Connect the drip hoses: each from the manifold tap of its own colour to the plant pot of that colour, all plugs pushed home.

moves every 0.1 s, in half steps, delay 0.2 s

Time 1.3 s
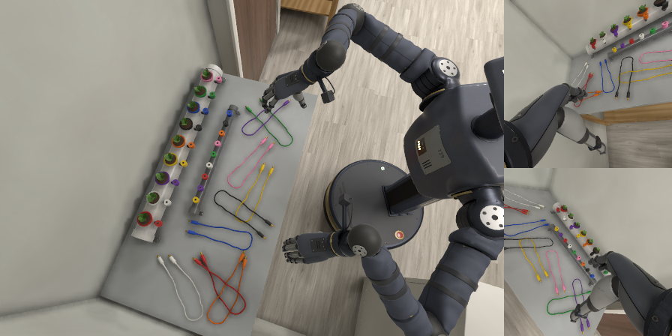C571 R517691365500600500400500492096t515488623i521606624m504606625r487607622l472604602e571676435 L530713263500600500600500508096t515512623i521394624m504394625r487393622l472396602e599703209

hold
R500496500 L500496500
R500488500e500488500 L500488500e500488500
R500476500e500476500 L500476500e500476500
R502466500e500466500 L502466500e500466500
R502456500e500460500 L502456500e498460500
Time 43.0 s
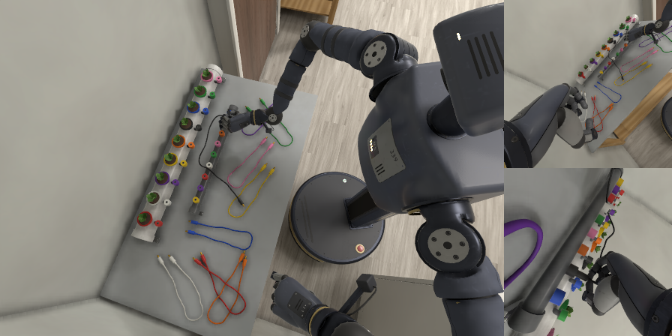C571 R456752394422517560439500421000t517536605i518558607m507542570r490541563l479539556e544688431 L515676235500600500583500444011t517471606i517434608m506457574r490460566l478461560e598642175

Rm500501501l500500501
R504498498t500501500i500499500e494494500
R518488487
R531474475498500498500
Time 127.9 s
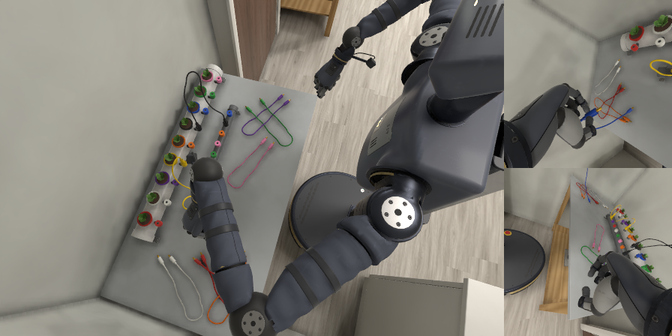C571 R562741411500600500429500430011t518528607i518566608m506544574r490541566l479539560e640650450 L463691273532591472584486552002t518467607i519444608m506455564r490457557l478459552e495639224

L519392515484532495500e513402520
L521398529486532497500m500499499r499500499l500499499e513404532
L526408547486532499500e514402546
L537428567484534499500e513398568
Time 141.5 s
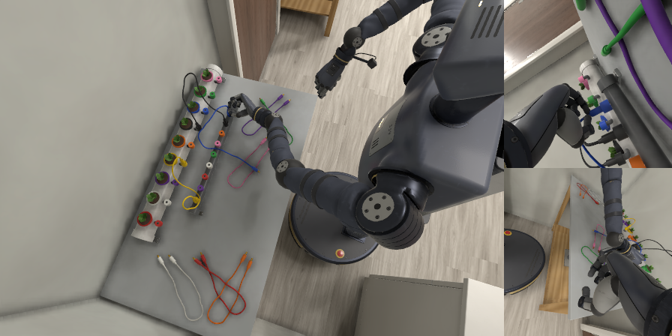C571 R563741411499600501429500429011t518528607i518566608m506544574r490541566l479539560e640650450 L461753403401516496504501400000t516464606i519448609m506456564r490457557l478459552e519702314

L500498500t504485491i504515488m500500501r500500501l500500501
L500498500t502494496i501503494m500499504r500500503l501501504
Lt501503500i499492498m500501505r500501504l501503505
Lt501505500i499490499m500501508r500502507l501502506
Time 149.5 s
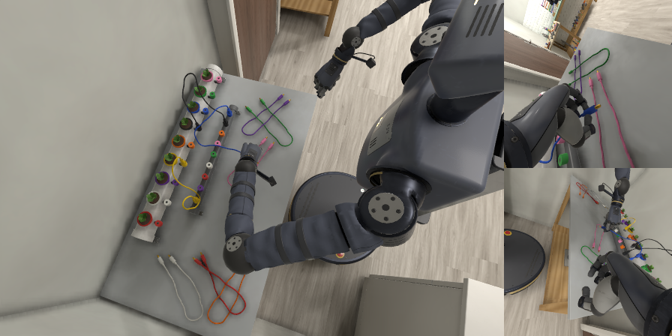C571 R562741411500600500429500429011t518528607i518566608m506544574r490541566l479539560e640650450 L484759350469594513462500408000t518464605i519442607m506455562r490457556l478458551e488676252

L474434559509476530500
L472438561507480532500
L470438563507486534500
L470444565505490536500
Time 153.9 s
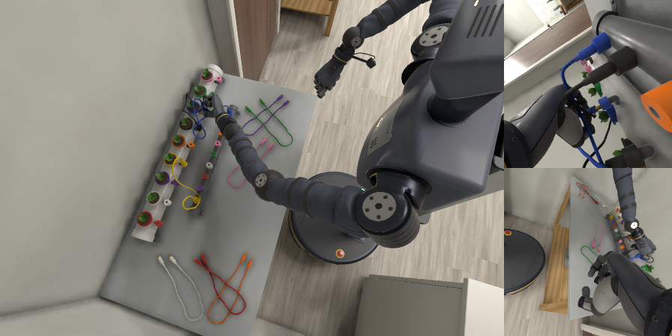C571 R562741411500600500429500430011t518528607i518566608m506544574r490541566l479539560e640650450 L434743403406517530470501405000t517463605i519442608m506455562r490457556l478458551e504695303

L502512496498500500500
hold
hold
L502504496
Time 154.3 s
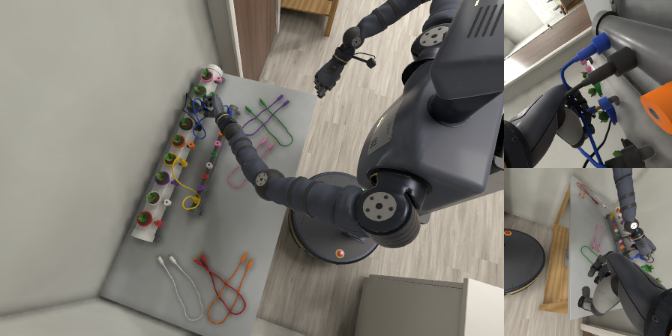C571 R562741411500600500429500430011t518528607i518566608m506544574r490541566l479539560e640650450 L434743403406517530470501405000t516463605i519442608m506455562r490457556l478458551e504695303

L502496496
L498490500
L494486504
L496488504
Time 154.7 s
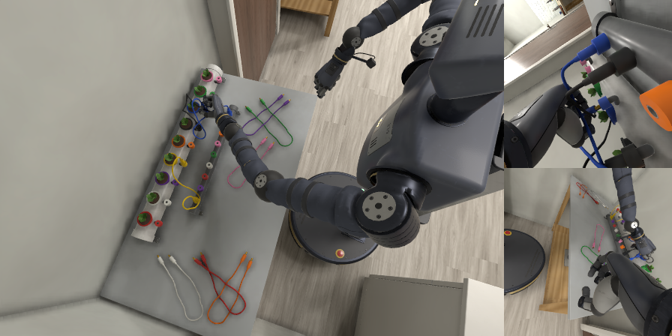C571 R562741411500600500429500429011t518528607i518566608m506544574r490541566l479539560e640650450 L434743402406518529470500405000t517463605i519442608m506455562r490457556l478458551e504696302

hold
hold
hold
hold
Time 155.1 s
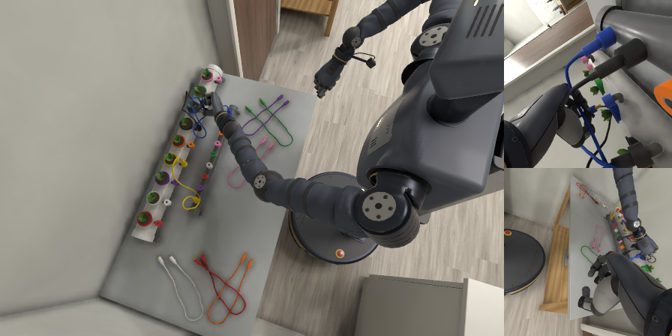C571 R562741411500600500429500429011t518528607i518566608m506544574r490541566l479539560e640650450 L434741403406518529470500405000t517463605i519442608m506455562r490457556l478458551e503695302

hold
L498504504
L496510506
L498510504
L498508500
L502506500
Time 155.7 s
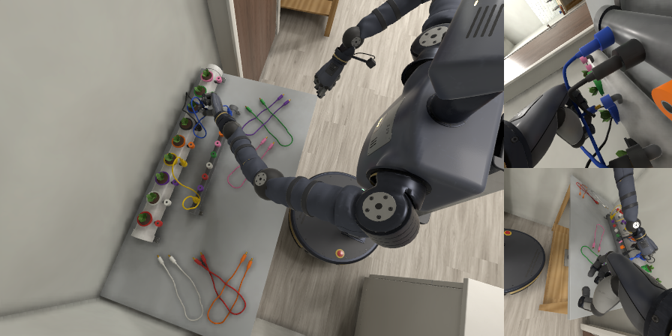C571 R562741411500600500429500430011t518528607i518566608m506544574r490541566l479539560e640650450 L433742404406518529470500405000t517463605i519442608m506455562r490457556l478458551e504694305

L504504500
L504504496
L502504494
L504506496
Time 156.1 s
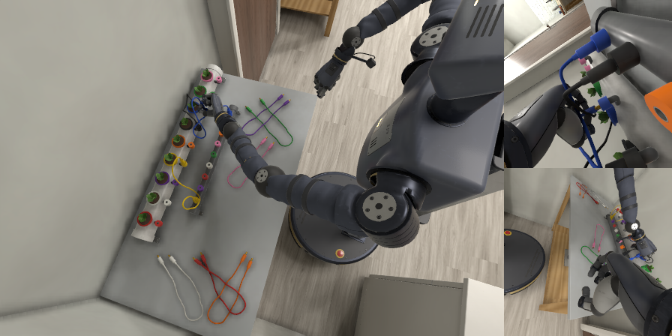C571 R562741411500600500429500430011t518528607i518566608m506544574r490541566l479539560e640650450 L434743404406517529470500405000t517463605i519442608m506455562r490457556l478458551e505694305

L506506498
L504506496
L502508492
L502510494
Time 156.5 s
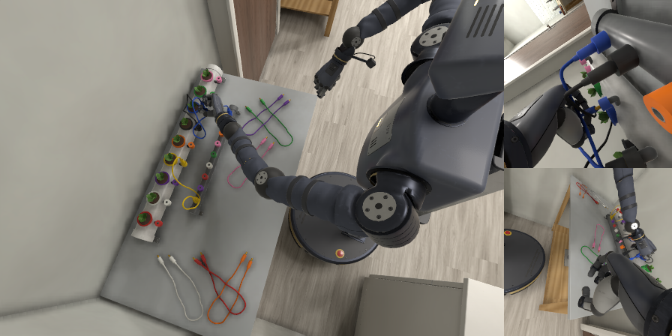C571 R562741411500600500429500430011t518528607i518566608m506544574r490541566l479539560e640650450 L434743404406517529470500405000t517463605i519442608m506455562r490457556l478458551e504695304

L504512496
hold
L502512496
hold
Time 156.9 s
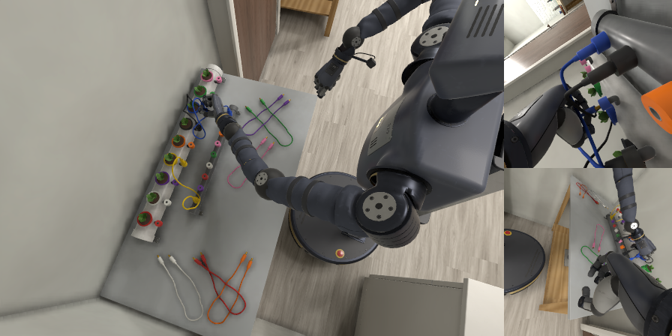C571 R562741411500600500429500430011t518528607i518566608m506544574r490541566l479539560e640650450 L434743403406517529470501405000t516463605i519442608m506455562r490457556l478458551e504695304

hold
hold
L502504496
L502496496
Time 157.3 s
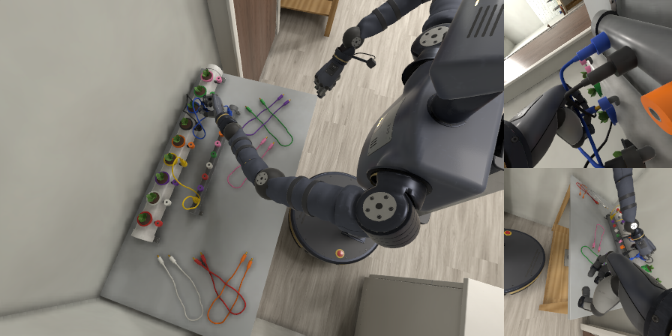C571 R562741411500600500429500430011t518528607i518566608m506544574r490541566l479539560e640650450 L434743403406517529470501405000t516463605i519442608m506455562r490457556l478458551e504695304

L500490498
L498486502
L500490502
L500494502
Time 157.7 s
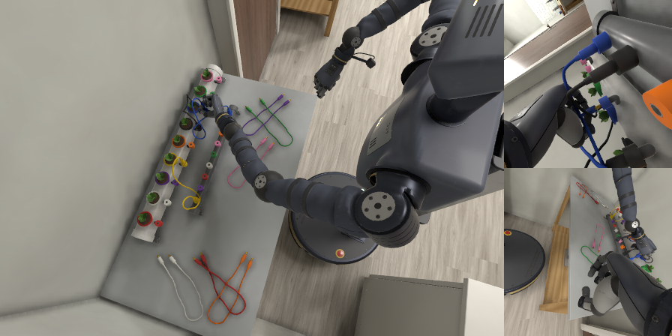C571 R562741411500600500429500429011t518528607i518566608m506544574r490541566l479539560e640650450 L434742403406518529470500405000t517463605i519442608m506455562r490457556l478458551e504696302

hold
L498498500
hold
hold
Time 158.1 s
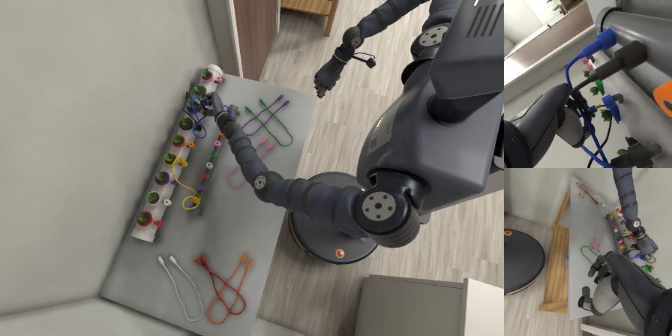C571 R562741411500600500429500429011t518528607i518566608m506544574r490541566l479539560e640650450 L434741403406518529470500405000t517463605i519442608m506455562r490457556l478458551e504696302

hold
hold
L502504498
L504510496
L502512496
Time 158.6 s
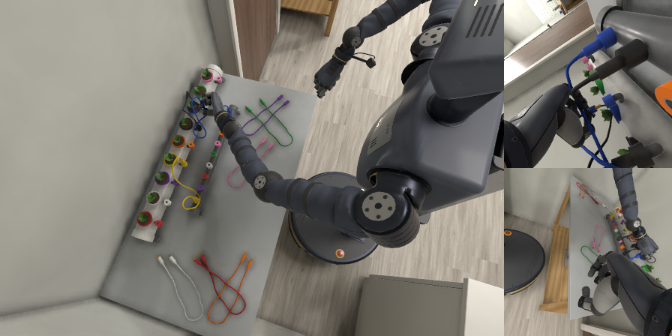C571 R562741411500600500429500430011t518528607i518566608m506544574r490541566l479539560e640650450 L434741403406518529470500405000t517463605i519442608m506455562r490457556l478458551e504696302

L500510498
L502506500
L504504500
L504502498
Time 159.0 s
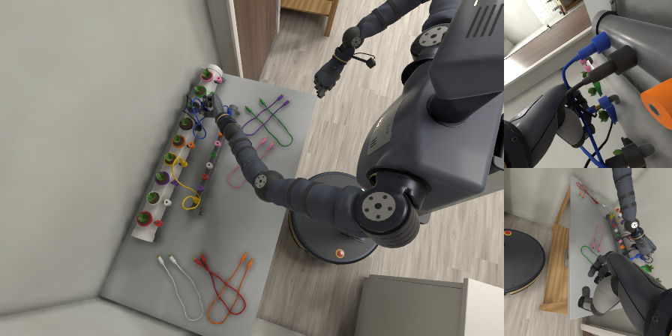C571 R562741411500600500429500430011t518528607i518566608m506544574r490541566l479539560e640650450 L434743403406517529470500405000t517463605i519442608m506455562r490457556l478458551e504696302

L502502496
L502504496
L504504498
L504504496
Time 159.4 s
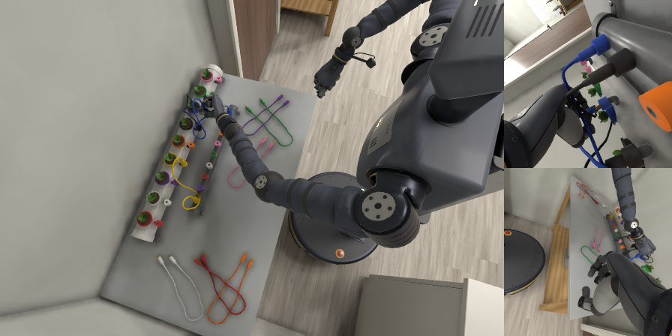C571 R562741411500600500429500430011t518528607i518566608m506544574r490541566l479539560e640650450 L435743402406518529470500405000t517463605i519442608m506455562r490457556l478458551e504696302

L502506494
L502508496
L502510500
hold
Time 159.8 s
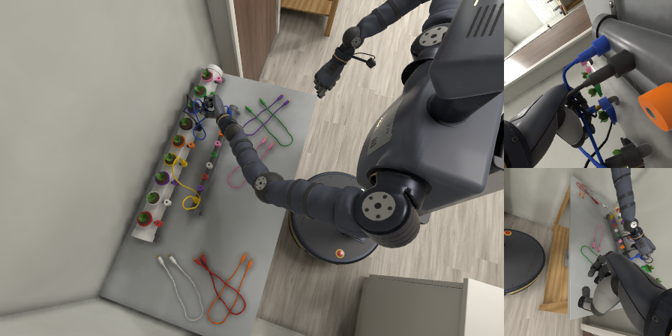C571 R562741411500600500429500430011t518528607i518566608m506544574r490541566l479539560e640650450 L435743402406517529470501405000t517463605i519442608m506455562r490457556l478458551e504696301

L502510498
hold
hold
L502510494
L502512492
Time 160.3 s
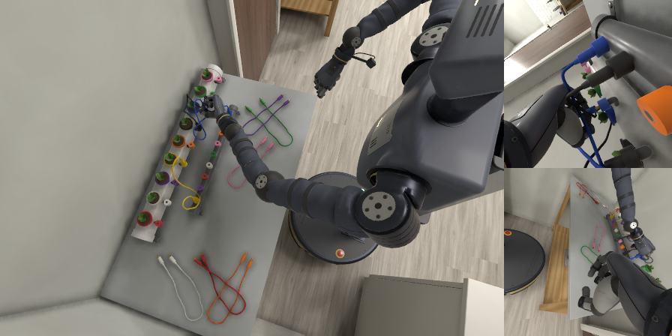C571 R562741411500600500429500430011t518528607i518566608m506544574r490541566l479539560e640650450 L435743403406517529470501405000t517463605i519442608m506455562r490457556l478458551e504696302

L500514494
L498516496
hold
hold
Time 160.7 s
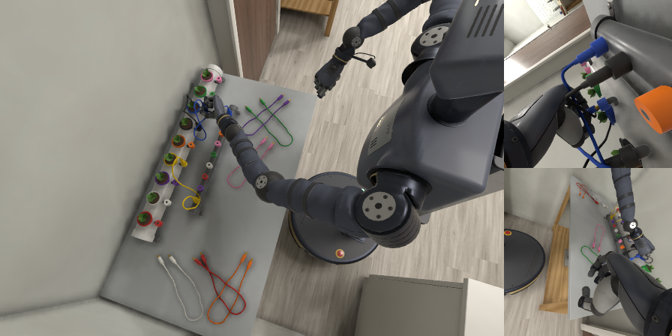C571 R562741411500600500429500430011t518528607i518566608m506544574r490541566l479539560e640650450 L435744402406517530470501405000t517463605i519441609m506455562r490457556l478458551e505696303

L502514494
hold
hold
L506512492498508500500
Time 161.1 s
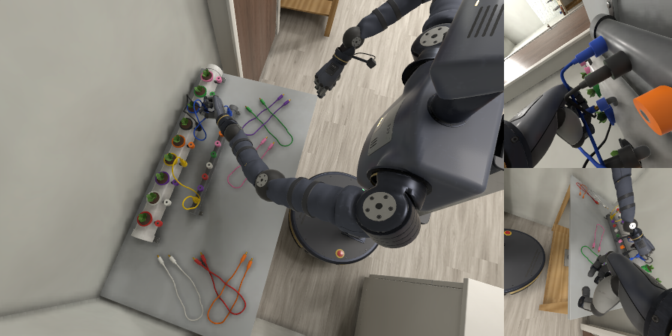C571 R562741411500600500429500430011t518528607i518566608m506544574r490541566l479539560e640650450 L435744402406517529470501405000t516463605i519441609m506455562r490457556l478458551e505696303

L508512490498512500500
L500512494498496500500
L494514500498480500500
L500514500498488500500
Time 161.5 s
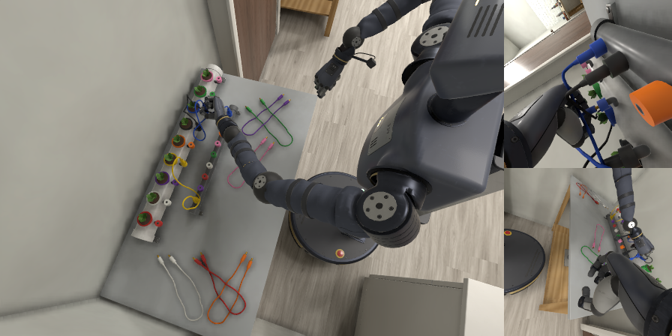C571 R562741411500600500429500430011t518528607i518566608m506544574r490541566l479539560e640650450 L435744402407517532468501405000t517463604i519441609m506455562r490457556l478458551e504696302

L504512494498504500500
L504512492498508500500
hold
hold
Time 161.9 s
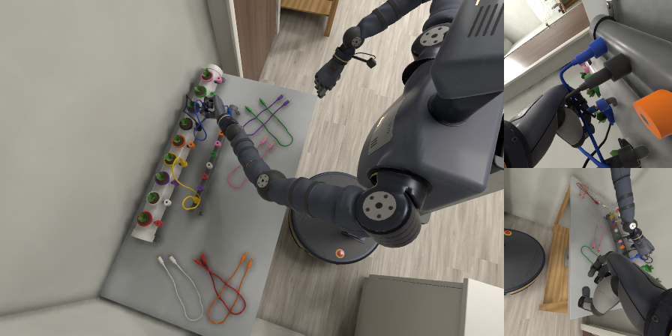C571 R562741411500600500429500429011t518528607i518566608m506544574r490541566l479539560e640650450 L435744402406517529471501404000t517462604i519441609m506455562r490457556l478458551e505697302

hold
hold
hold
L500508494i504519487
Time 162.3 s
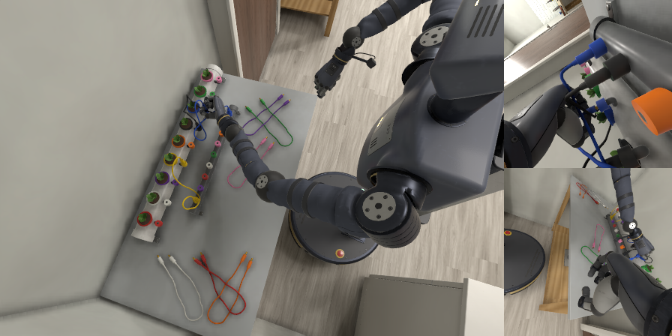C571 R562741411500600500429500430011t518528607i518566608m506544574r490541566l479539560e640650450 L435744402406517529470501405000t517462604i519441609m506455562r490457556l478458551e505697302

L500502494t503487494i503516490m500500502r500501501l500500501
L500500496t501496498i501506495m500501506r500502504
L502498498t500504502i500498499m500503508r500501506l501503505
L506488502t500506502i500496499m500501508r500502508l501502506
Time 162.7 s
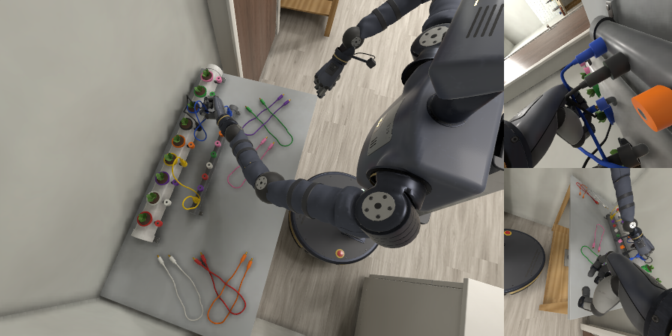C571 R562741411500600500429500430011t518528607i518566608m506544574r490541566l479539560e640650450 L435744402406518529470500404000t518463605i518441609m506456565r490458557l478458552e504697301

L508478508t500506502m500500503
L506482508t500505501m500500502l500500504
Lt500501500m500499503r500500502l500500502
hold
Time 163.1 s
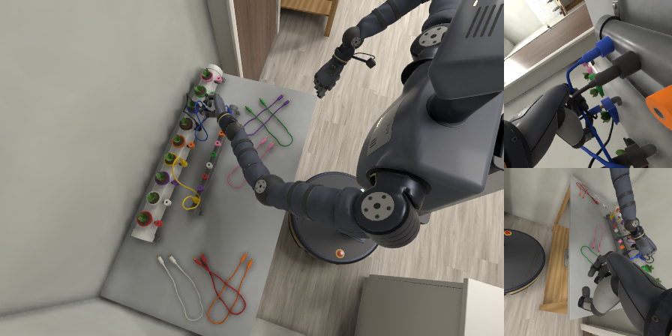C571 R562741411500600500429500429011t518528607i518566608m506544574r490541566l479539560e640650450 L436741403406518529470500405007t518469607i518437608m506457572r490460565l479461558e504698300

Lt500496500i500504500
Lt500495500i500505500
L500498498i501505500
Li501505500
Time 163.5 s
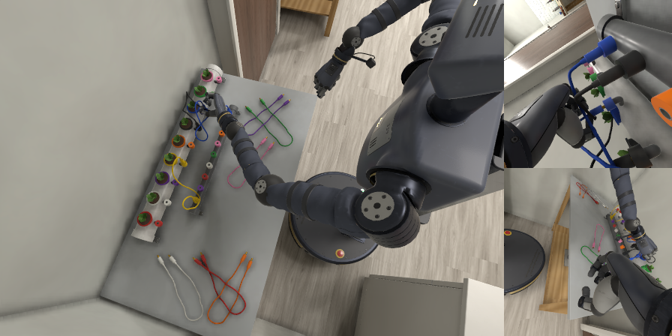C571 R562741411500600500429500429011t518528607i518566608m506544574r490541566l479539560e640650450 L436741403406518529470500405004t518467607i518440608m507456574r490460566l478461559e504698300

Lt500498500i501505500
Li500505500
Lt500498500i500501500
Lt501495496i501507496m500500499r500500499l501500499
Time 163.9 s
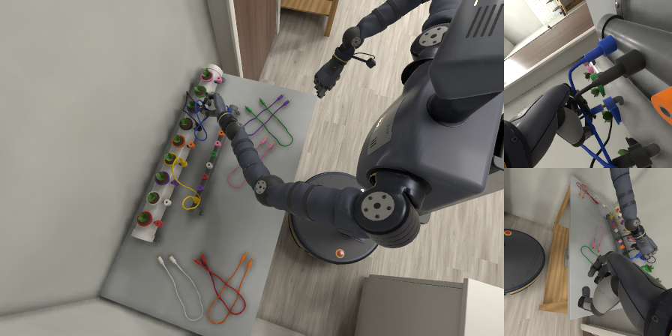C571 R562741411500600500429500430011t518528607i518566608m506544574r490541566l479539560e640650450 L436741403406518529470500405000t518464607i519445609m507456574r490460566l478461559e504698299

Lt502487492i503514491m500500497r500500497l501500497
Lt502481488i504519487
L500502500t502482489m500500497r500500497
L500508498m500500497r500500497l500500498
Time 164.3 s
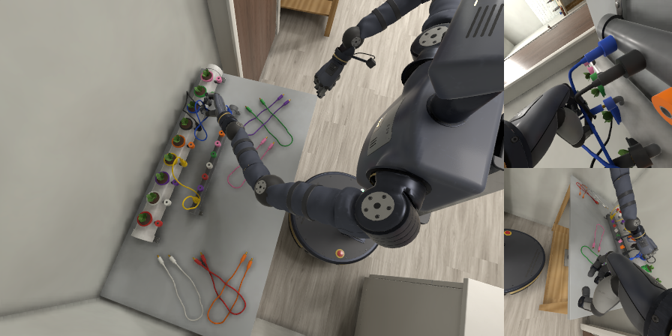C571 R562741411500600500429500430011t518528607i518566608m506544574r490541566l479539560e640650450 L436741403406518529470500405000t518463606i519447607m507456572r490460564l479461557e504698299

L498514496t502482489m500500497l500500498
L498516496m500500497r500500497l500499498
L498516496m500500497r500500497l501499498
hold
